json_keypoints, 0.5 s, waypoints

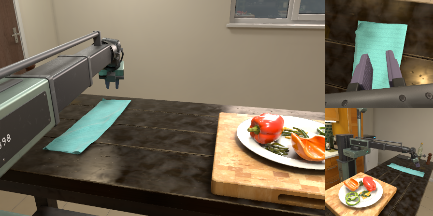R 914 147 112, 44 21 -87, 33 -94 -6, 26. Base. Camera -111 -317 453, 90 22 -38, 24 -97 -1
{"arm": {"points": [861.0, 122.6, 216.7, 906.5, 168.9, 113.1, 921.6, 125.8, 110.6]}, "base": [0.0, 0.0, 0.000]}

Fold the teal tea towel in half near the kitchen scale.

{"arm": {"points": [911.0, 212.5, 216.7, 973.2, 250.1, 118.5, 975.8, 204.7, 113.5]}}
